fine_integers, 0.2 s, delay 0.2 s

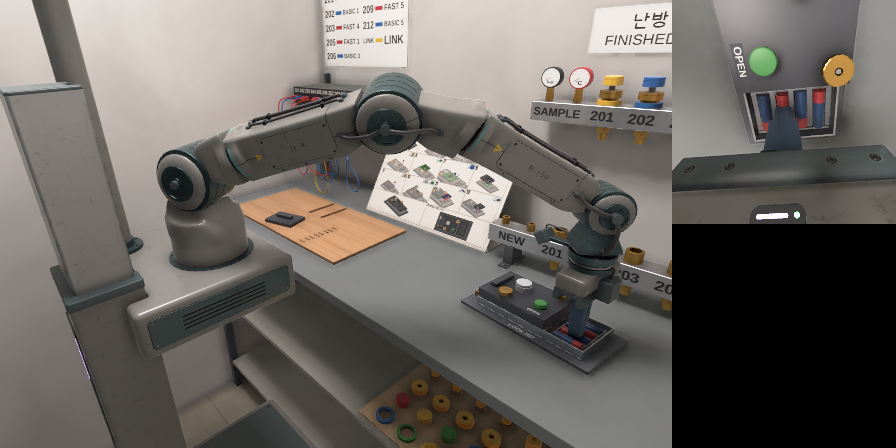R 465 -546 38, 1 -1 -100, 99 -11 1, 0. Base. Camera -220 -750 511, 57 72 -40, 77 -64 -5
46519,-54597,3838,23290,20928,56,0,0,0,0

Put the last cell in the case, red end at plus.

46650,-54714,3615,23325,20964,53,0,-8,-1,0
